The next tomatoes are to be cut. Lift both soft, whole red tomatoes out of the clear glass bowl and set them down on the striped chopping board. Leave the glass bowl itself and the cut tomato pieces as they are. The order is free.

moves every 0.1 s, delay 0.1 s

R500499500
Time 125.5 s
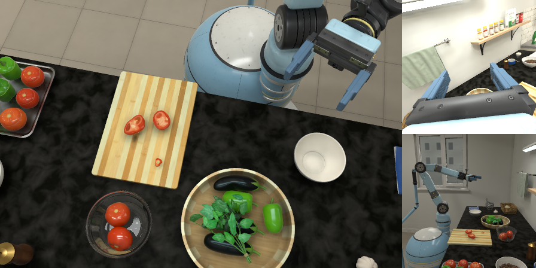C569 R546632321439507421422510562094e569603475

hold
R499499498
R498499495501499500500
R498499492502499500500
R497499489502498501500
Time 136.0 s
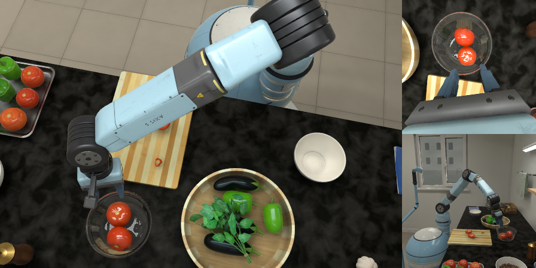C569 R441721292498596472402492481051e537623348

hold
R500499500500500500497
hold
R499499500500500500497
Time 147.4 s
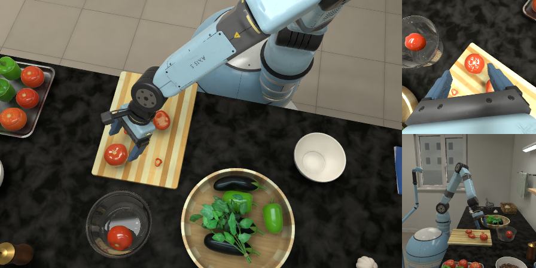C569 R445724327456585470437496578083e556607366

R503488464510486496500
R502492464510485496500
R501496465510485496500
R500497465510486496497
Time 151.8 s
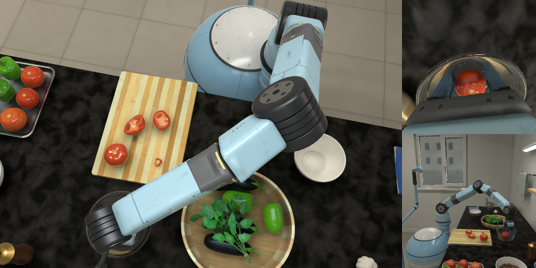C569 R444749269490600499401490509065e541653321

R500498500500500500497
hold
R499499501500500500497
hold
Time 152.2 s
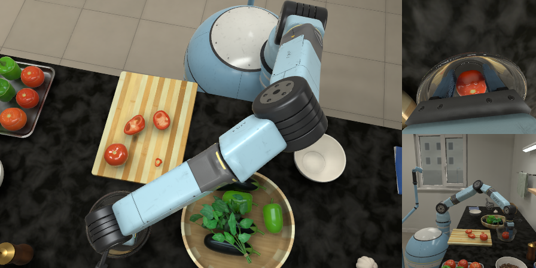C569 R444748269490600499401490509061e541653321

hold
R500499500500500500497
hold
hold
R500498501500500500518
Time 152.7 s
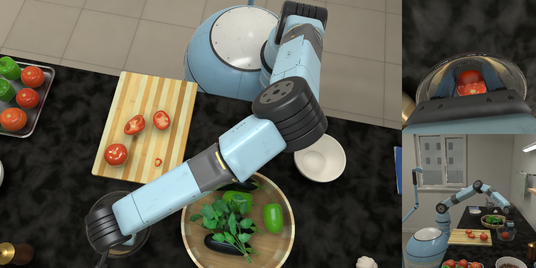C569 R444749269490600499401490509060e541653321

hold
R500499500
R500499500
hold
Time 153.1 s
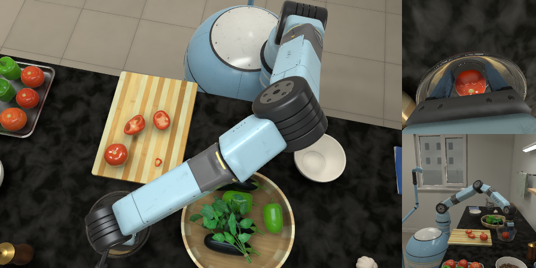C569 R444749269490600499401490509077e541653321

hold
hold
hold
R500499502497500500500
R500500503494500500500
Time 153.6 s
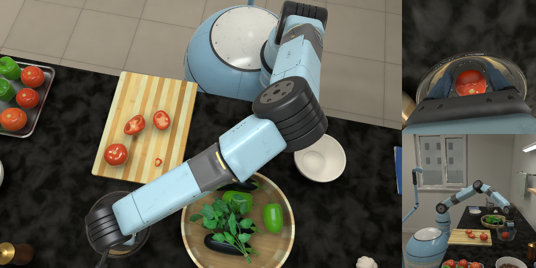C569 R444748269490600499401490509078e541653321

R500500505490501499500
R501501505486501498500
R500500505484501498500
R500500504484501498500
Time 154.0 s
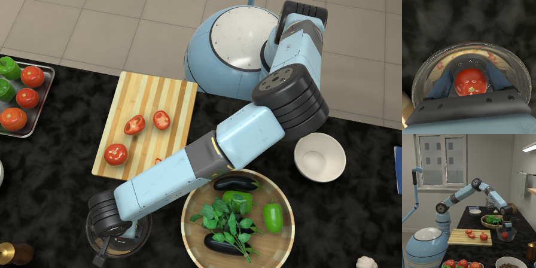C569 R444749271491599485401493511078e540646326

R501500504484501498500
R501499505485501499500
R500499505488501499500
R500498504492501499500
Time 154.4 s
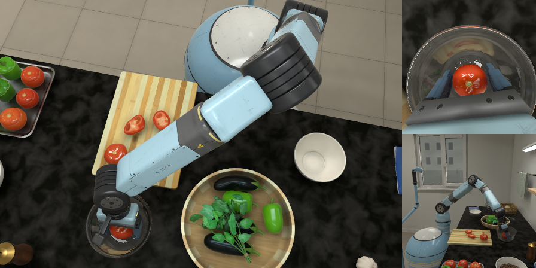C569 R445750272493593463401498514078e534637335

R500499503
R501499501499500500500
hold
R499498500500500500497
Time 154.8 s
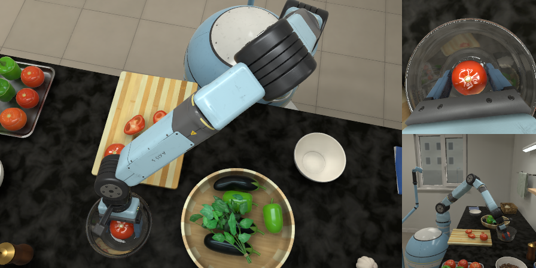C569 R445750273493590457401500515078e531634339

hold
hold
hold
R500499501500500500497
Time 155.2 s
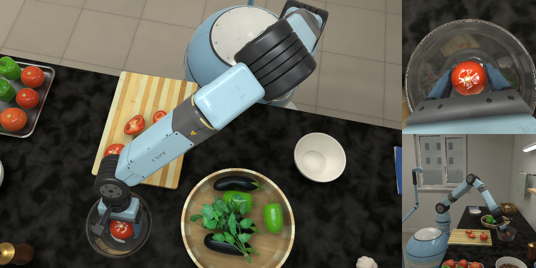C569 R445750273493590457401500515075e531634339

hold
R500499500500500500497
hold
R500499500500500500497
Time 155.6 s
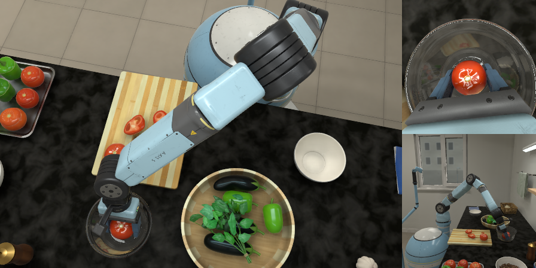C569 R445750273493590457401500515070e531634339

hold
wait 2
R500495501
R500491502
R500485503
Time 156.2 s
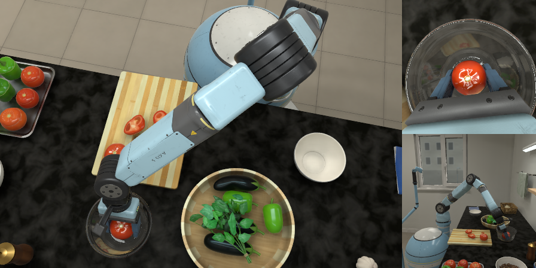C569 R445749273493590457401500515068e532634339

R500479504
R501472506e505486512
R501467508
R501460510499501500497
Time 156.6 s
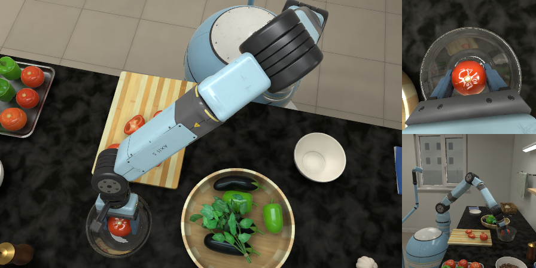C569 R445741275493590457401500515068e534630342

R501457512499502500500
R501459524499504500500
R500466536499506500500
R500477545498507501500
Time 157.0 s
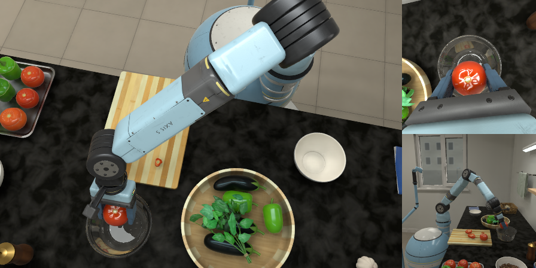C569 R445725281492589456402500518067e539621350

R500489550498508501500
R499496553498509501500
R499500553498510501500
R500502553498510501500
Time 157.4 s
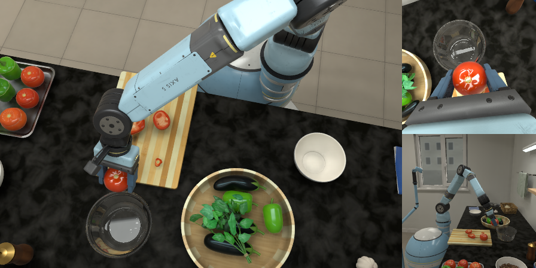C569 R445719302485588454404499530067e544611363

R499503554498510501500
R498502554498510501500
R499502553498511501500
R499502553498511501500
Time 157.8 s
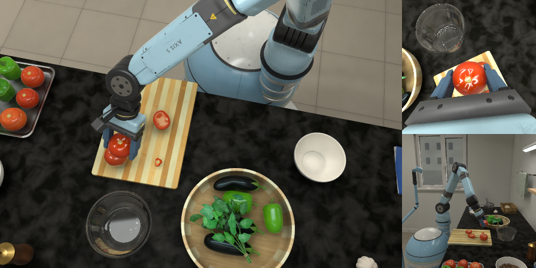C569 R445720325476586454410499544067e545604376

R500503553498510501500
R499505553498510501500
R499508553498509500500
R499513551499508500500
